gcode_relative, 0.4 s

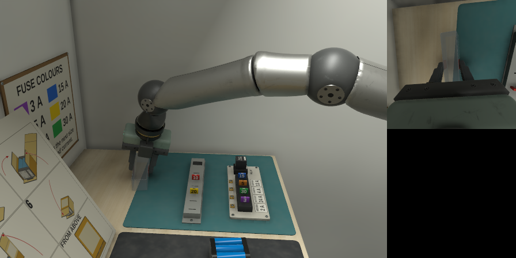R 788 -223 30, 24 -30 -92, -97 -15 -21, 40. Camera 603 585 464, 6 -93 -37, -100 -7 1

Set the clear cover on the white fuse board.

G91 G1 X-72.0 Y21.7 Z32.2 A-0.3 B-0.8 C-2.7 S33.9
